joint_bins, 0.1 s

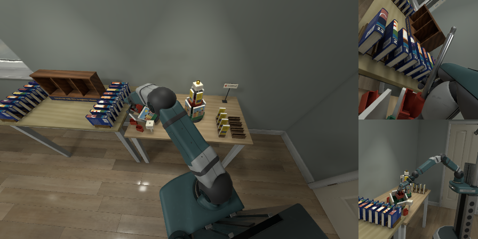R joints -21 50 76 6 -16, 746 274 231, 24 -8 -97, 82 55 16, 50, tips 15 3 124, 15 92 125, 6 43 75. Torso joints 646. Base. Head -19 50. Camera 10 148 873, 61 -20 -77, -32 -95 0

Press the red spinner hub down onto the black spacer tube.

128 127 129 128 128 134 128 128 128 128 128 128 128 128 128 128 128 128 128 128 128
